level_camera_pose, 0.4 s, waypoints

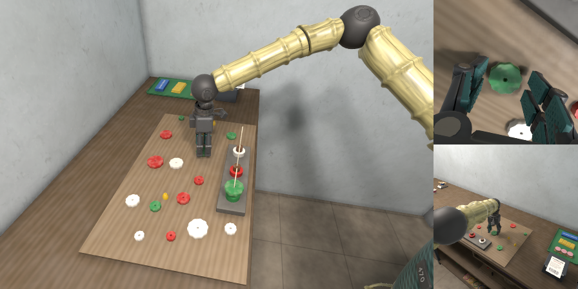R -22 564 672, -1 100 0, 10 0 -99, 59. Camera 607, 3 64 77, 100 -5 0
R495641418499600500510500401059

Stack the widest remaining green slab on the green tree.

R495644418
